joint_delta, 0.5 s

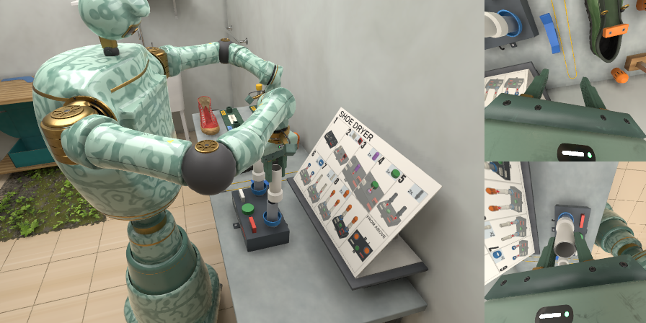R joints 92 25 -90 96 -126 108 -88, 460 -80 270, 0 0 -100, -82 -57 0, 34. L joints 90 50 -93 107 111 -98 79, 468 240 241, 10 0 -100, 14 99 1, 62. Torso joints 411. Base. Camera 443 -743 772, -9 82 -57, 100 8 -5

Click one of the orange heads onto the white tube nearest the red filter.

R475483509501477505514490 L421587540385416609287508 T501 B500500500
